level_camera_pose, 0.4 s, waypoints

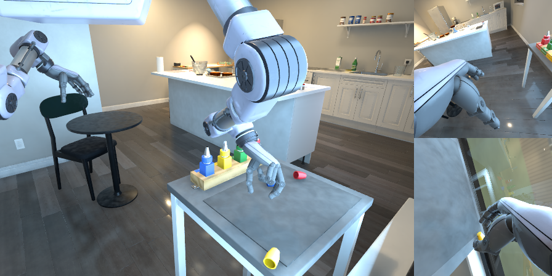R 155 384 570, -16 90 -40, 93 0 -37, 42, tips 15 18 124, 23 75 125, 5 75 125, -11 40 66, -27 38 59. L -523 201 963, 29 95 -13, -49 3 -87, 96, tips 15 12 123, 26 -105 124, 5 -106 125, -16 -106 122, -40 -102 103. Base. Camera 1347, 0 37 93, 100 -1 0
R539596392484590460593500463042t500500500i500500500m500500500r500500500l500500500 L369550491529595487451503413096t500500500i500500500m500500500r500500500l500500500 B500500500

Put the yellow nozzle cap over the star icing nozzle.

R540607358458564436584500445042
